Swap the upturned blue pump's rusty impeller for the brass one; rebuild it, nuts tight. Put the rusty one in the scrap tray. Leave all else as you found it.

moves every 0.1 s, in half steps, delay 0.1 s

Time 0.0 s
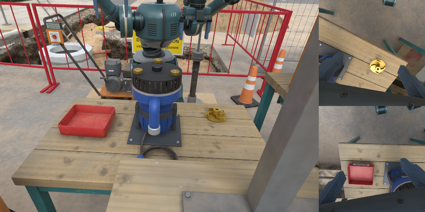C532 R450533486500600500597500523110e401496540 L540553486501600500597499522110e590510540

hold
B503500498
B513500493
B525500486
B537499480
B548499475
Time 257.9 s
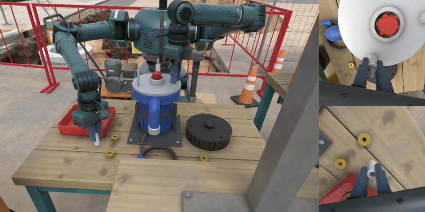C532 R448616385500600500448500415015e412545448 L516571410500600500543500590016e582524444

hold
L500504500
hold
R502498500
R502484500500496500500
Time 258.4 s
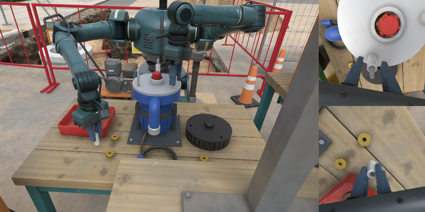C532 R448616385500600500448500415015e412545448 L516572410500600500543500590035e582525444

R504464502500490500500 L500496500
R512434508500480500500e498464506 L500484500500504500500
R522406517500470500500e500448508 L500468500500506500517
R531390523500466500500 L500442500500512500500
R535384527500464500500 L506422500500518500500
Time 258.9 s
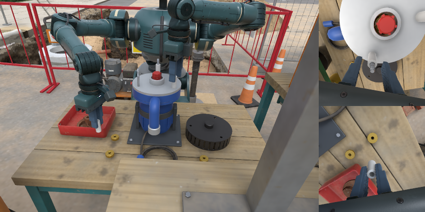C532 R453596388500600499467499406015e411535450 L516565410500600500547500588049e581522445

R541386531502462500500 L532432501500520500500
R549388535502462500500 L562460502500522500500e543488521
R555390538502462500500 L590498501500524500500e571508524
R553394540500462500500 L598532501500524500500e583528524
R553396540500462500500 L588568499500524500500e577544520
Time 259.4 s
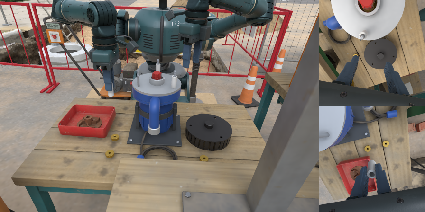C532 R466566398500600499502499400015e416521453 L533558410500600500565500576052e594522450

R557400542502462500500 L572590500500524500500e566550518
R567428548502464500500 L556602502500522498500e554552516
R570462554500468500500 L548606499500522498500e544550513
R553496542500476500500 L540610499500522500500
R531512525502484500500 L532612501500522500500
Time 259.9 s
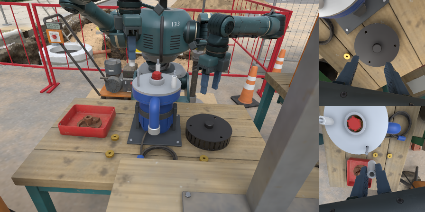C532 R482550410499600499533500406015e423513454 L548585410500600500580500560052e609536455

R514514510502492500500 L520608501500522500500
R504506502 L512598500500520500500
R500502500500500498500 L504570500500514500500
L502542500500508500500
L500520500
